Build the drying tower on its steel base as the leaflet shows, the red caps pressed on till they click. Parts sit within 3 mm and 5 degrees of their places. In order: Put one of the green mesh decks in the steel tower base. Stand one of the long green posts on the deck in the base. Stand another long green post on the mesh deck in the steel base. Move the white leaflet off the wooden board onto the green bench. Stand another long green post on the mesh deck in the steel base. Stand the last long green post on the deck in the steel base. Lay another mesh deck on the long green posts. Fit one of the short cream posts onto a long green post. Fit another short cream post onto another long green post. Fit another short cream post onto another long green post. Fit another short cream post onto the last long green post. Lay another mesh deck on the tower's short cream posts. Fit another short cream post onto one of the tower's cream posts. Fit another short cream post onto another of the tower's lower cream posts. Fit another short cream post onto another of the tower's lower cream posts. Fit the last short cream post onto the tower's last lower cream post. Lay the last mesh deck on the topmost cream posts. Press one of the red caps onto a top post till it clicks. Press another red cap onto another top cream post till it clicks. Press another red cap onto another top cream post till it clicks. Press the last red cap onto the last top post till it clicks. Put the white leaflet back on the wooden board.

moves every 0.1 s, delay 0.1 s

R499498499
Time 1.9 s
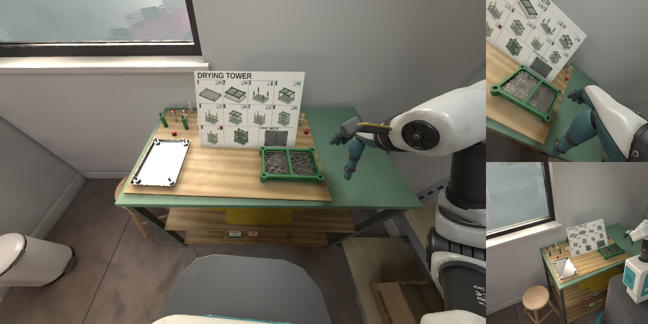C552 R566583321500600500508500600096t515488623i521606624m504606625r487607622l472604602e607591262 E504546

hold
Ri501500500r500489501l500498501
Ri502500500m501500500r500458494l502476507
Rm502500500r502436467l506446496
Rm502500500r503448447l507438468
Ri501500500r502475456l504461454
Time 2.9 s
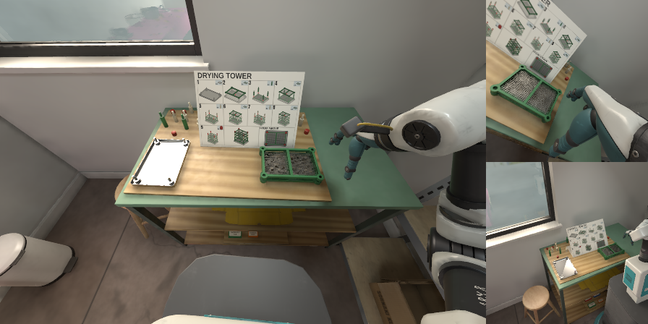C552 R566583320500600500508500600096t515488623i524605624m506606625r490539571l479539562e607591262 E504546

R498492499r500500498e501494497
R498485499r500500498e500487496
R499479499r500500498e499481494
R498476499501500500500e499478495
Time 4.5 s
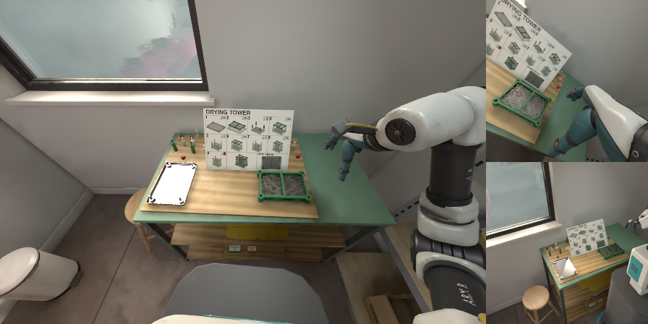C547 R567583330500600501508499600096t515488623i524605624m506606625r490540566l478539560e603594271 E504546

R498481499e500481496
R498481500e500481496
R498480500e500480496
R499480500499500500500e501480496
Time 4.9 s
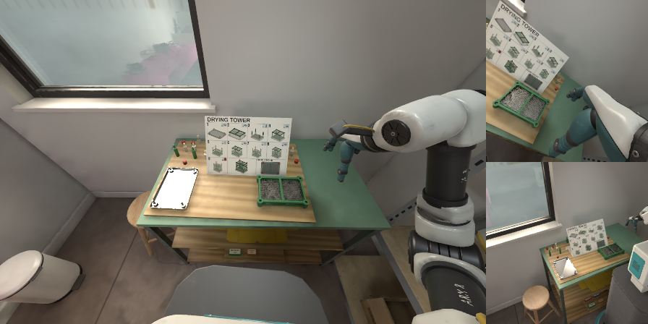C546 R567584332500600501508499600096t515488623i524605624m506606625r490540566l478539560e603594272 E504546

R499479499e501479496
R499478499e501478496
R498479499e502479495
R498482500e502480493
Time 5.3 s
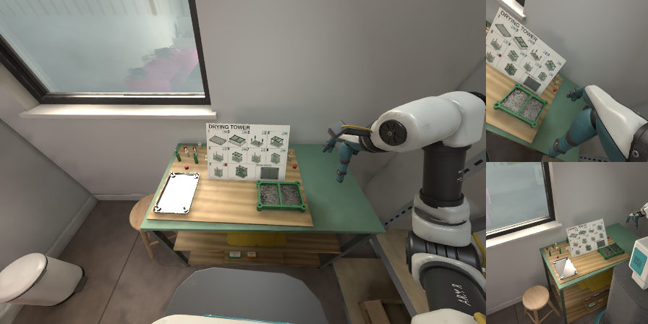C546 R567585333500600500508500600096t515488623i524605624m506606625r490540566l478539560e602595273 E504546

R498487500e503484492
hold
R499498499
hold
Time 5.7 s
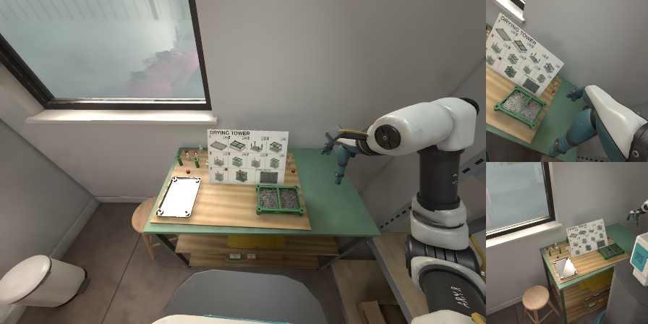C546 R567587333500600500508500600096t515488623i524605624m506606625r490540566l478539560e602596271 E504546

hold
hold
hold
hold
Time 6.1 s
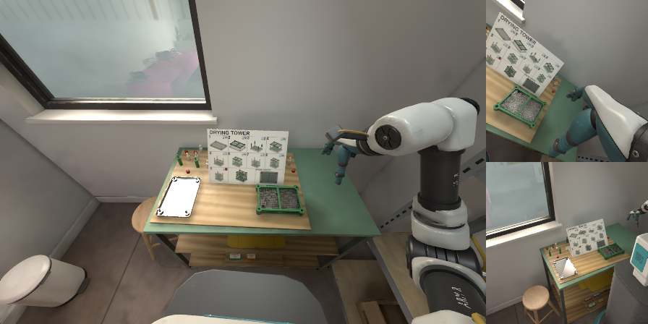C546 R567587333500600500508500600096t515488623i524605624m506606625r490540566l478539560e602596271 E504546

R497498499
R494499500501500502500
R491499500501500505500
R488500499501499508500
R484500499501499511500
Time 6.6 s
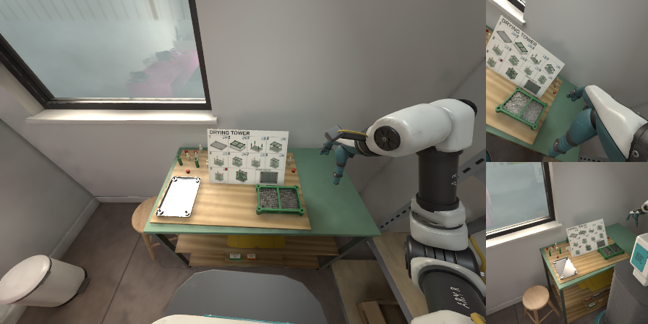C546 R565587333497600501508500600096t515488623i524605624m506606625r490540566l478539560e602597271 E504546

R480500498501500514500
R476500497500500518500
R473498495499500521500
R470496493498501524500
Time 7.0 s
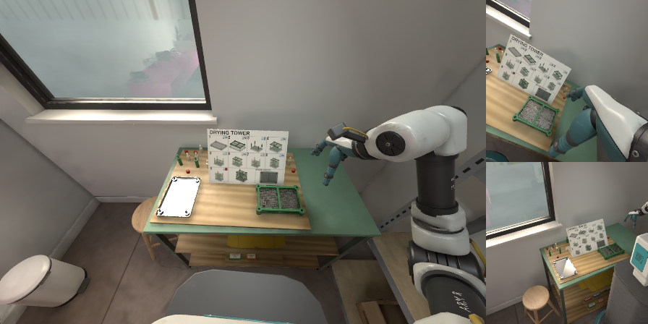C546 R558588333478598502507500600096t515488623i524605624m506606625r490540566l478539560e603598268 E504546

R468493492497502527500
R467490490494502531500
R468485489492503534500
R470479488489504537500
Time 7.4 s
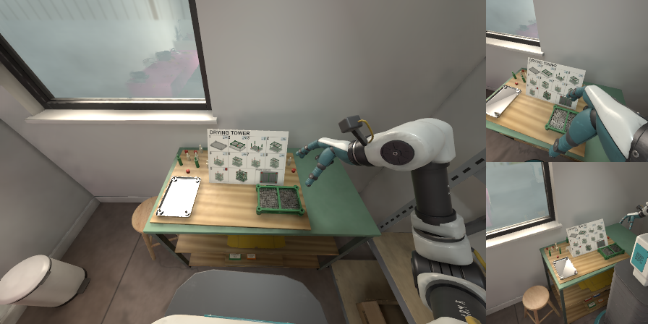C546 R544585330444583498508507599096t515488623i524605624m506606625r490540566l478539560e604600264 E504546

R473474488486505539500
R478469489482506542500
R484465491478507544500
R492461495475508547500
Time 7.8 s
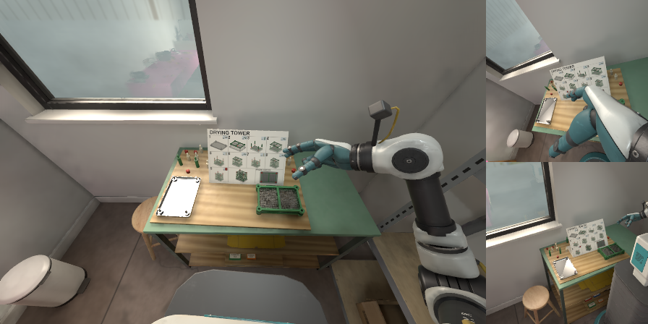C546 R532574325409541492505530595096t515488623i524605624m506606625r490540566l478539560e605602257 E504546

R501459500471508549500
R512460506468508550500
R522463513465508551500
R532470520462508551500
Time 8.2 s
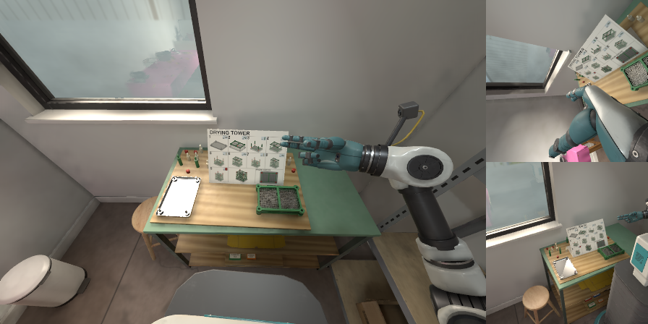C546 R532556325404473500483561577096t515488623i524605624m506606625r490541566l478539560e607603249 E504546

R541478526460508553500
R549489531459509553500
R555502534458509553500
R558516535458509553500
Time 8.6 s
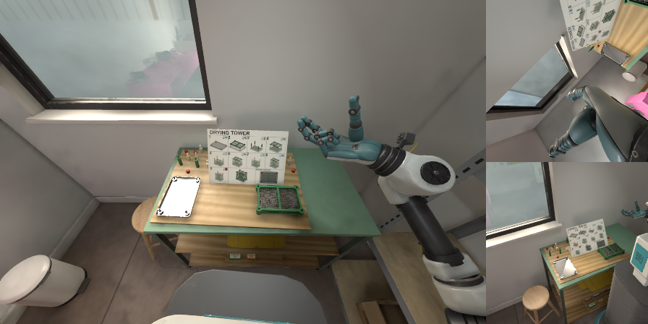C546 R551545336446426540441567544096t515488623i524605624m506606625r490541566l478539560e609603240 E504546

R560530534458509554500
R560543531459511553500
R557555526460512552500
R552564519461513550500
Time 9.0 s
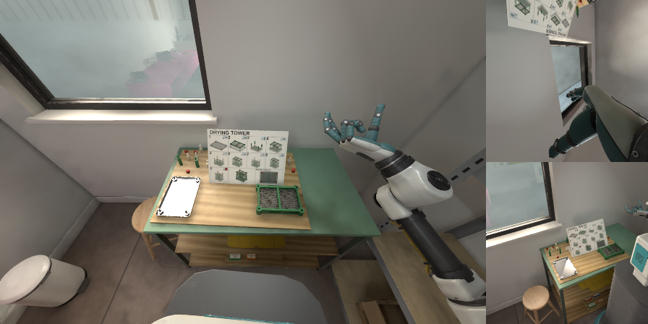C546 R578556351505445583407528524096t515488623i524605624m506606625r490541566l478539560e611601232 E504546

R547570511463515549500
R540573503465516546500
R533574495467517543500
R527574488469518540500
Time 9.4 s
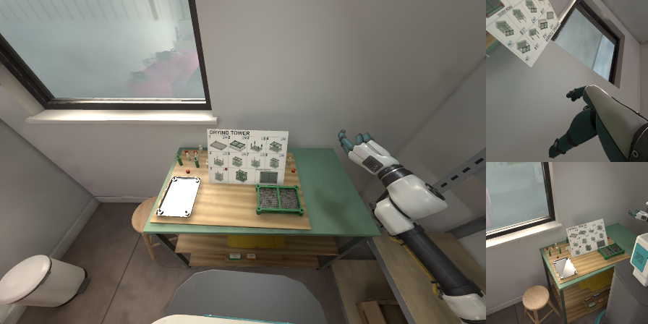C546 R599587356540510591411479541096t515488623i524605624m506606625r490541566l478539560e612599226 E504546

R522571482470518537500
R516565477473518533500
R512559474475518529500
R508553472477517526500
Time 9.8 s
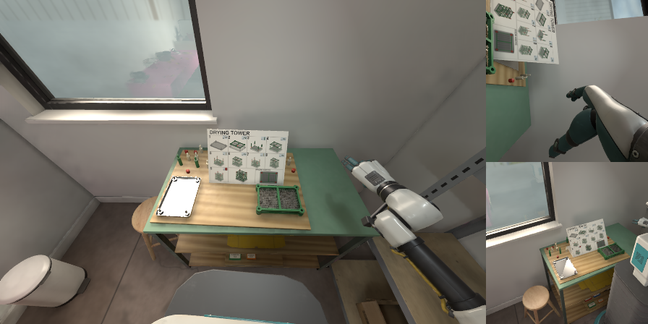C546 R609618348539565566442462572096t515488623i524605624m506606625r490541566l478539560e613598221 E504546

R505546473479516522500
R503539474481514519500
R501531477484512516500
R500524480487510512500
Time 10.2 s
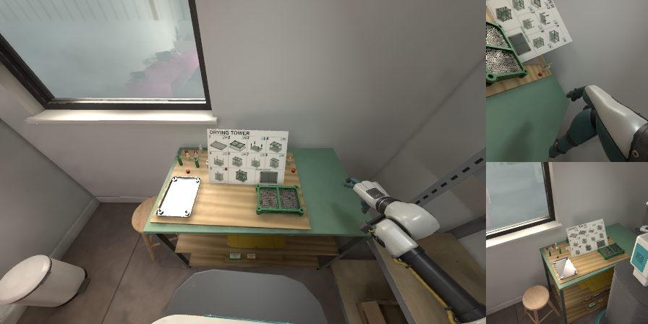C546 R611639336524591535472472592096t515488623i524605624m506606625r490541566l478539560e613596218 E504546

R499518484490509509500
R498512488492506506500
R498507493495504504500
hold
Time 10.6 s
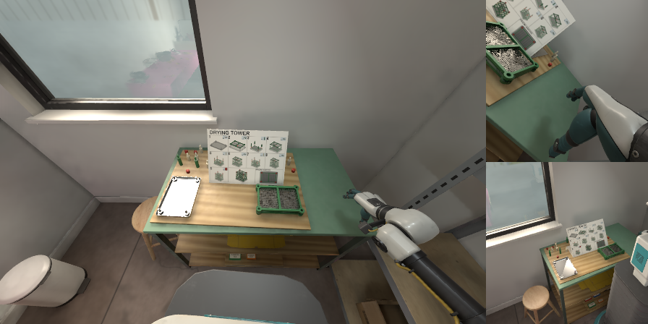C546 R611648328514597518487483598096t515488623i524605624m506606625r490541566l478539560e613595216 E504546

R499500500
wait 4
R498497501
hold
hold
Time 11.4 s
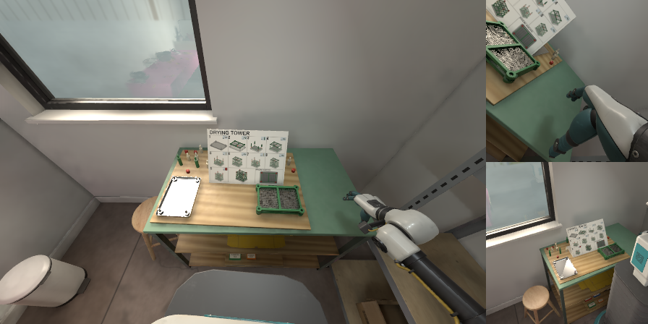C546 R611649327512598516489485598096t515488623i524605624m506606625r490541566l478539560e613595216 E504546

hold
R492494503500497500500t500510501i500486501m500489500
R485489507499494500500t500512501i500485501m500488500
R476485512498488501500t500513501i500487500m500488500
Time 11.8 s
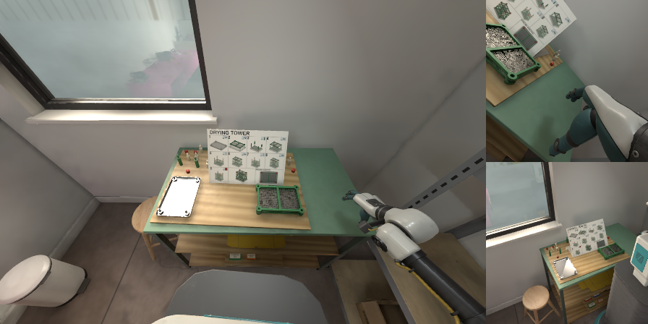C546 R609648328512598517486485598091t515493624i524597626m506601625r490541566l478539560e613595217 E504546

R469484516498484501500t500512500i500489500m500488500
R464484519498482501500t500513500i500488500m500488500
R460485520497481501500t500512500i500488500m500488500
R459486521497481501500t500512500i500488500m500488500
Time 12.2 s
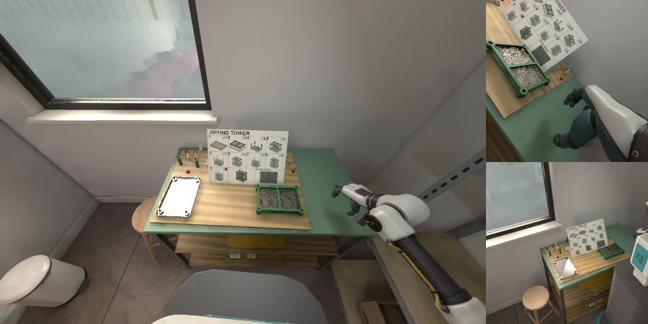C546 R597642334507598516466488593060t515509624i524582626m506585625r490541566l478539560e609602224 E504546

R459487521497480501500t500511500i500488500m500488500
R459489521497480501500t500510500i500490500m500488500
R460491520497481501500t500509500m500495500
R461494520497481500500t500503500m500495500
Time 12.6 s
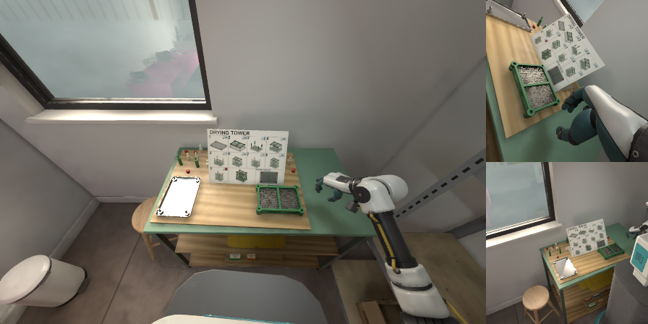C546 R581638342502599513442491581033t515521624i524568626m506571626r490541566l478539560e595617240 E504546

R463498519497481500500t500503500m500496500
R466503517497481500500t500502499i500498499m500498499
R468508516497481500500t501512497i499494498m500494498r500500498l501500498
R471514514497481499500t500504499i500498499m500498499r500499500l501500500
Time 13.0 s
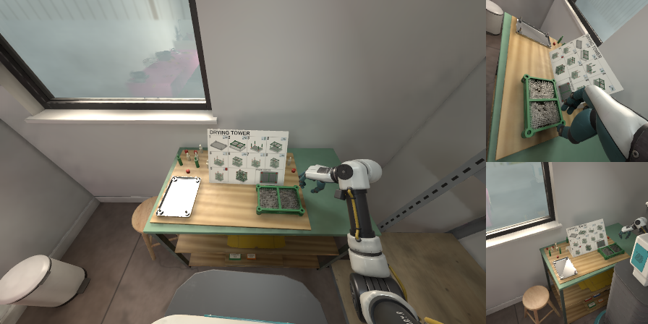C546 R567638349499600509423494563026t515526624i524566625m506567625r490541566l478539560e578623259 E504546

R473519512497481499500t501510498i499496499m500494499r500500498l500500498
R476523510498481499500t499494501i501504501m500502501r500500501l500500501
R478526510498481499500t500502500i500500501m500499500r500501500l500500499
R479529509498481499500t499494502i501504501m500504501r500500502l500500501
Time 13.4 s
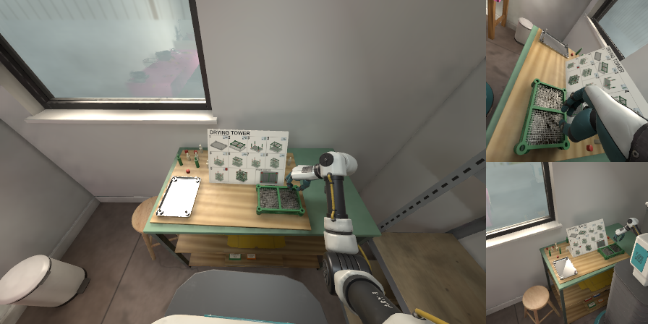C546 R557647354498600505408496540018t515531623i523564624m506564624r490540565l479539559e565622271 E504546

R479529508497481499500r500500501
R479528506498481498500
R481526506499482498500
R485523504499487498500
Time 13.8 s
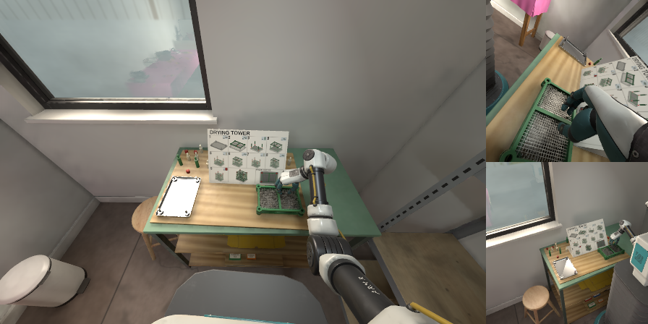C546 R549659358499600501401499514024t515528624i524566625m506566625r490540566l478539559e556618280 E504546

R490517503499492499500
R494509500
hold
R499498499
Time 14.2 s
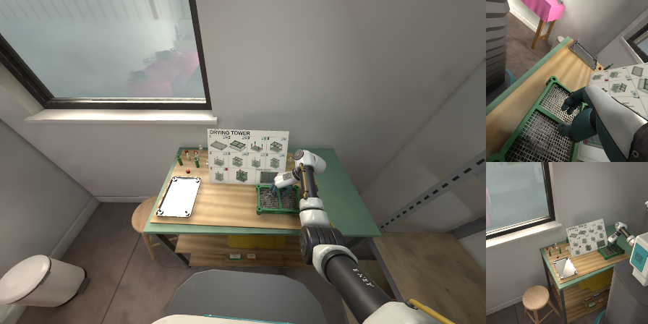C546 R546666359500600499400500504024t515527624i524566625m506567625r490540566l478539559e552614285 E504546

hold
hold
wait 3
R500498498
hold
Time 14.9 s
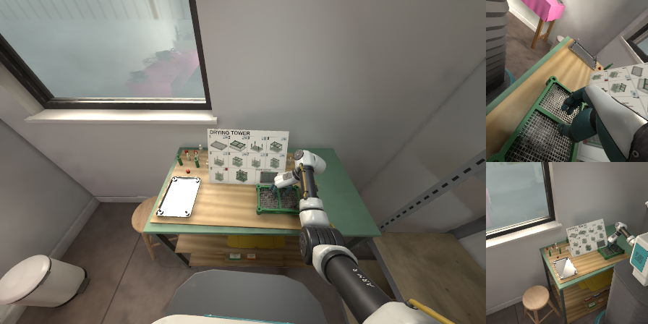C546 R546666359500600500400500504024t515527624i524566625m506567625r490540566l478539559e552614285 E504546

hold
hold
R498506500
R498513500
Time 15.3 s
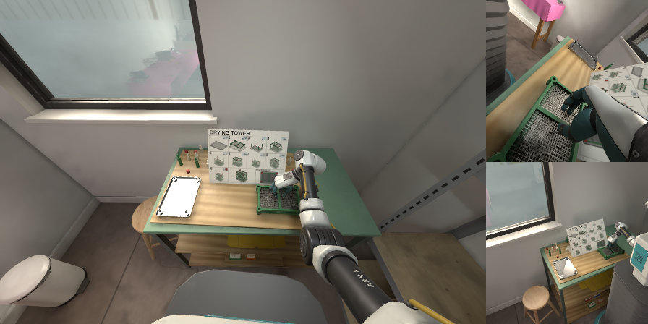C546 R546666359500600500400500504024t515527624i524566625m506567625r490540566l478539559e552615285 E504546

R498515499
R499512500501500500500t500506500i500496500m500496500
R499508499
R499504499t500506500i500496500m500496500
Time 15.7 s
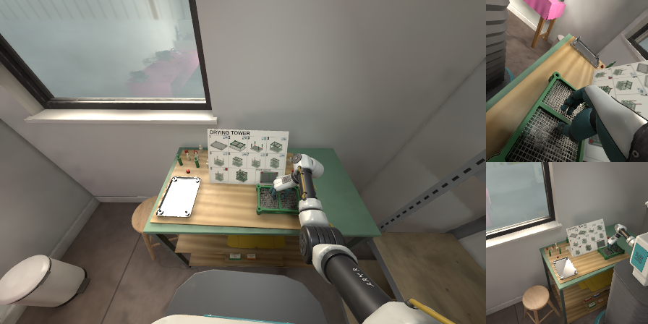C546 R545672359500600500400500504020t515530625i524565625m506565625r490540566l478539559e552614285 E504546

Rt500505500i500496500m500496500
Rt500505500i500496500m500496500
Rt500506499i500496500m500495500
Rt500506499i500496500m500495500
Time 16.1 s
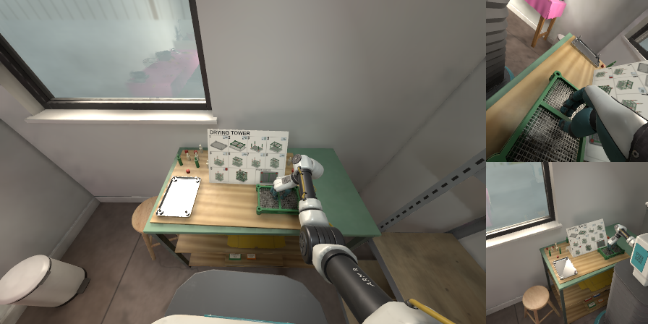C546 R546672359500600500400500504010t515535625i524560625m506560625r490540566l478539559e552614286 E504546

Rt500506499i500495500m500498500
Rt500504499i499499500m500499499
Rt501508497i499498499m500498498r500500497l501500498
Rm500497498
Rt501509498i499496499m500496499r500500497l501501497
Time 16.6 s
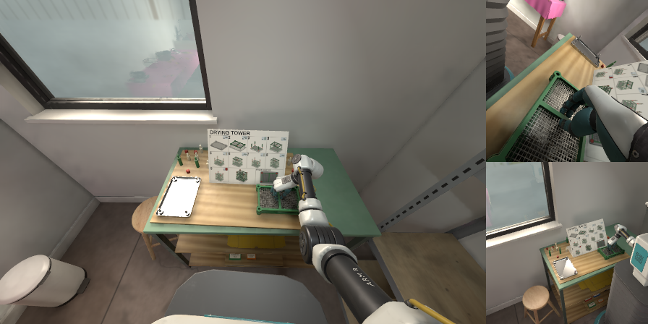C546 R546672359500600500400500504007t515536625i524558626m506558625r490540566l478539559e552614286 E504546

R499496498t501508498r500500497
R500488497500501500500r500500497l500500498
R502482496500505500500r500500497l500500498
R505481494500511500500
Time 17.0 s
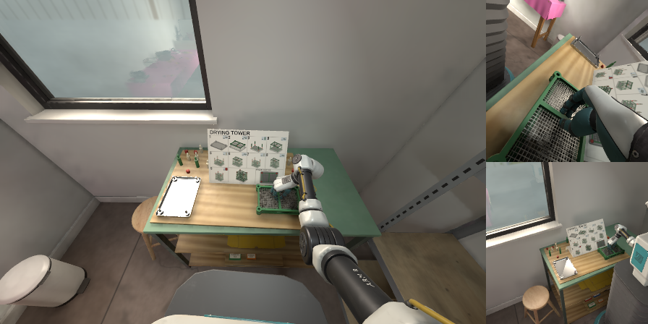C546 R546671358500600500400500505006t515537625i523558626m506558625r490540562l479540556e552615285 E504546

R507484490500517500500m500496498r500501497l500501498
R510484488500520500500
R511485487500520500500
R511485487500520500500
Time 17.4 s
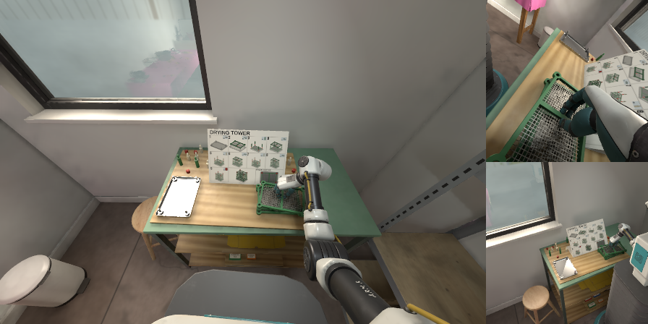C546 R549665355500600500403500525006t515537625i523558626m506558625r490541559l478541553e554621276 E504546

R511485486500521500500r500501499l500501499
R511485486500521500500
R512485486500520500500
R511486487500520500500
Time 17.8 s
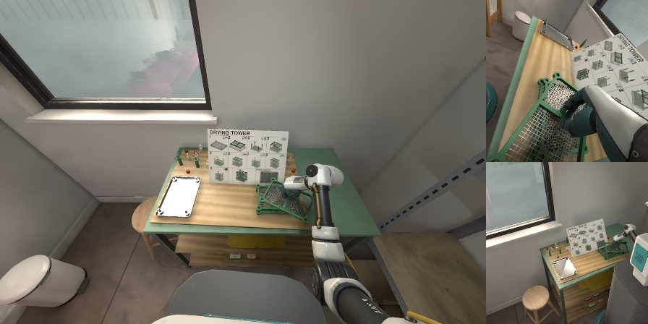C546 R554659350500600500415500552006t515537625i523558626m507558625r490542558l478541553e558626265 E504546

R511486487500520500500
R510487487500521500500
R510487486500521500500
R509487486499521500500
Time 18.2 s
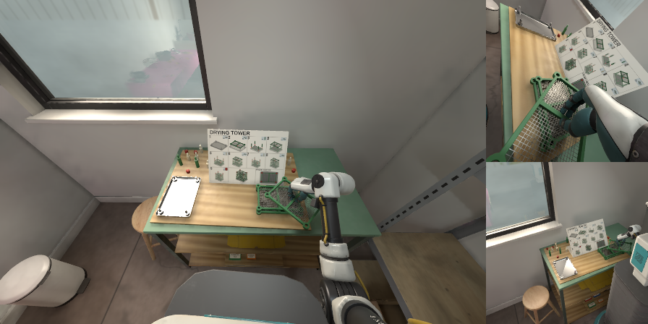C546 R558654345500600500433500574006t515537625i523558626m507558625r490542557l478542552e561629256 E504546

R509487486499520500500
R509488486500520500500
R510488485500520499500
R510487484500521499500
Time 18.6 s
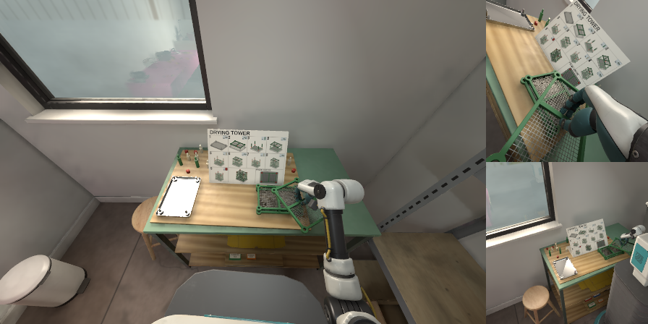C546 R563649340499600500457500590006t515537625i523558626m507558625r490542557l478542552e562631247 E504546

R510487484500520500500
R510488484500520500500
R510489485500517500500
R508491487499513500500
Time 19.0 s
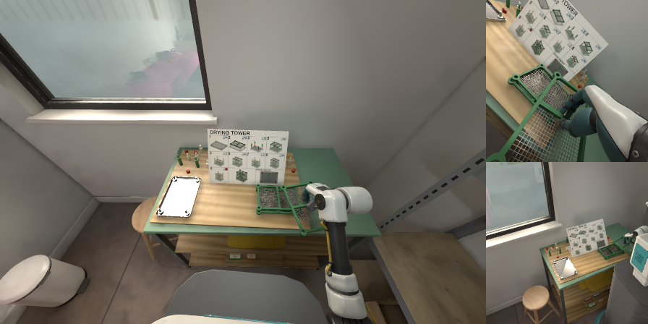C546 R567645334499600501484499599006t515537625i523558626m507558625r490542557l478542552e561632240 E504546

R505493492499508499500
R502496497
hold
R499499500
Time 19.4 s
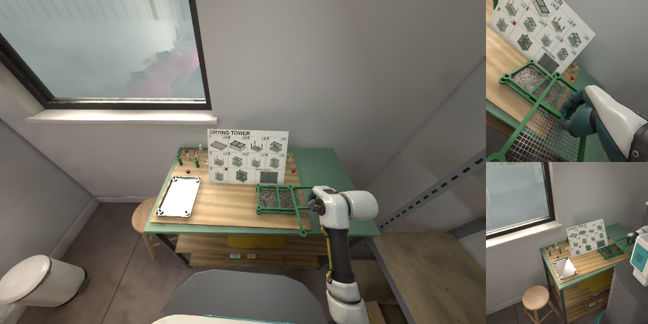C546 R570643330500600500497500600006t515537625i523558626m507558625r490542557l478542552e560633238 E504546

hold
hold
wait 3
R498499501
Rt500507498i500496498
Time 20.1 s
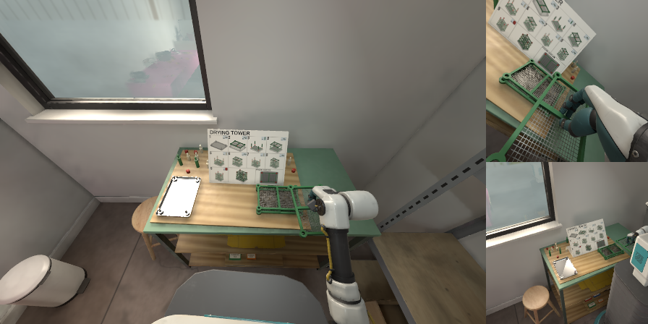C546 R570643330500600500497500600006t515537625i523558626m507558625r490542557l478542552e560633238 E504546

hold
hold
B501503503
B503513512
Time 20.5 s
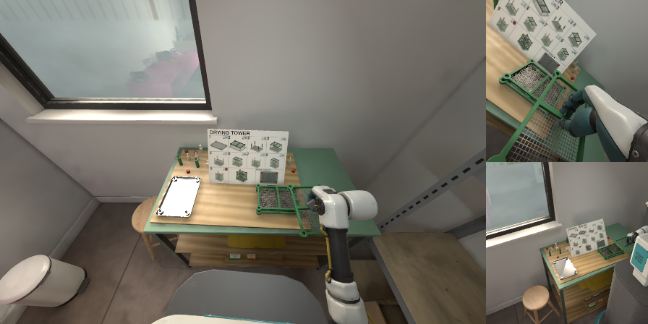C546 R570643330500600500497500600006t515537625i524558625m507558625r490542557l478542552e560633238 E504546

B506526524
B508540536
B510550545
B511558552
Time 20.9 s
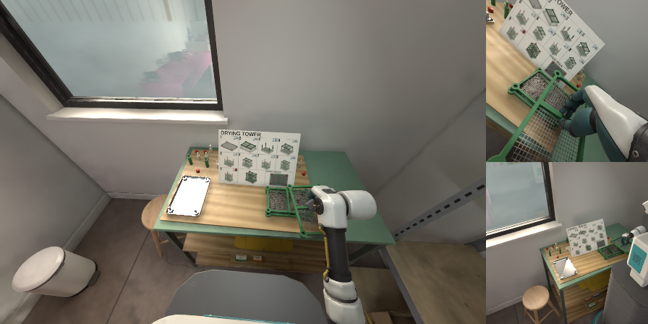C545 R568643330499600500497500600006t515537625i524558625m507558625r490542557l478542552e555633240 E504546

B512562556
R501499499 B511560555
B510556551
B509548545
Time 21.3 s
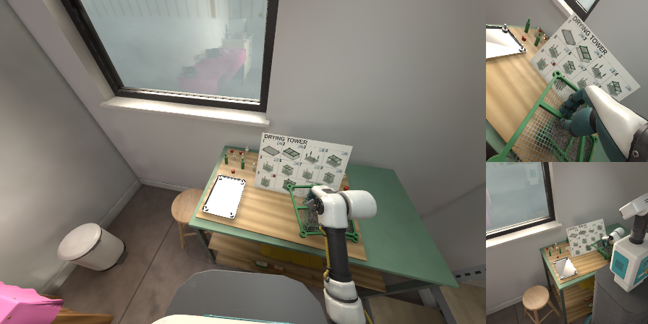C546 R570643330500600500497500600006t515537625i524558625m507558625r490542557l478542552e560633237 E504546

B508538535
B506526524
B503512512
B504507508
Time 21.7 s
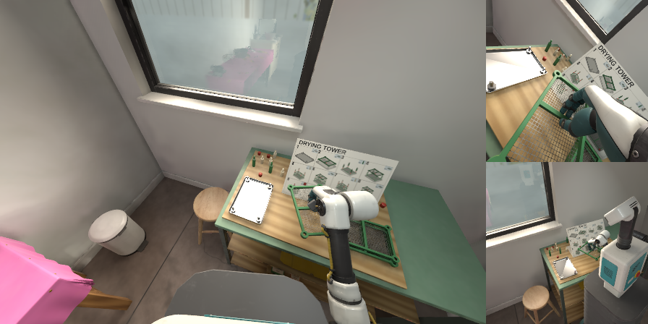C546 R571643329500600500497500600006t515537625i524558625m507558625r490542557l478542552e563633237 E504546

B509514516
B517527529
B523539540
B528547549
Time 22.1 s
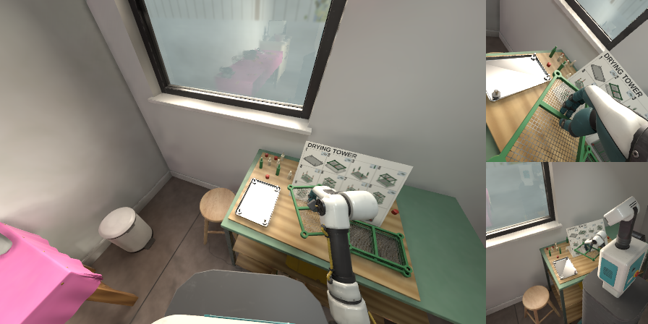C545 R568643331499600500497500600006t515537625i524558625m507558625r490542557l478542552e556633241 E504546

B531552555
B531554556
B530552554
B527547550
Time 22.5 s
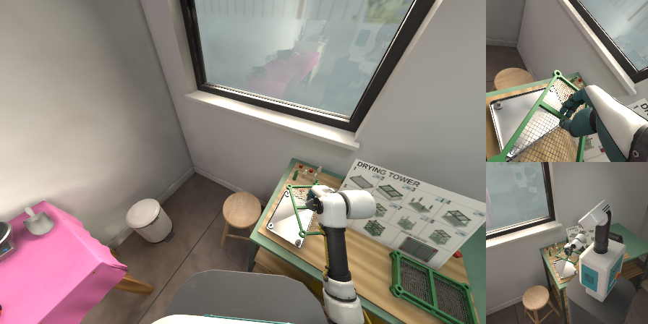C546 R569643329500600499497501600006t515537625i524558625m507558625r490542557l478542552e559633237 E504546

B524540543
B518530532
B511518520
hold
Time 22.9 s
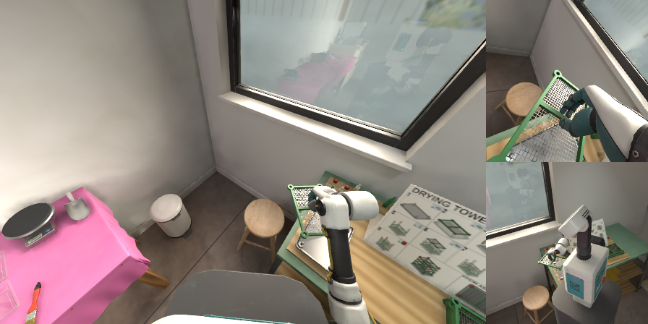C546 R571643329500600499497501600006t515537625i524558625m507558625r490542557l478542552e562633236 E504546

hold
hold
hold
hold
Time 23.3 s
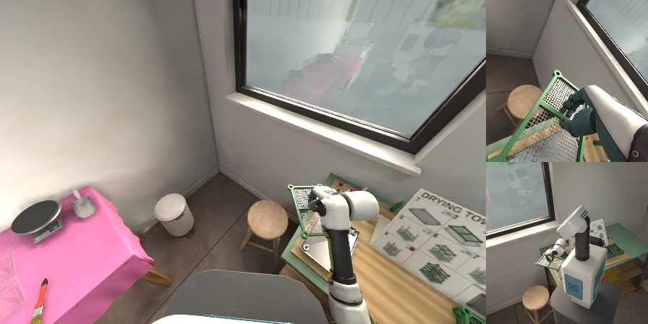C546 R570643330500600500497500600006t515537625i524558625m507558625r490542557l478542552e561633238 E504546

hold
hold
hold
hold
